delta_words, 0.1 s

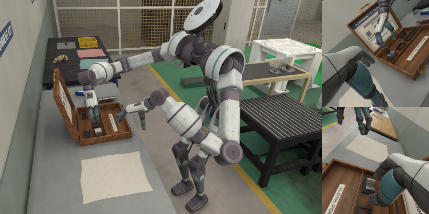R -359 828 1308, 13 99 2, 14 0 -99, 54, tips 21 20 153, 29 94 155, 6 95 155. L -132 775 1156, -18 98 1, 98 18 -8, 119, tips 22 14 152, 30 -130 154, 6 -130 154. Base. Camera 950, 2 49 87, 100 -4 0

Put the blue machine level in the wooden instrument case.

R left 25 up 15 away 51 cw 16 tipleft 1t500500500i500500500 L away 1 tipaway 0 B500500500
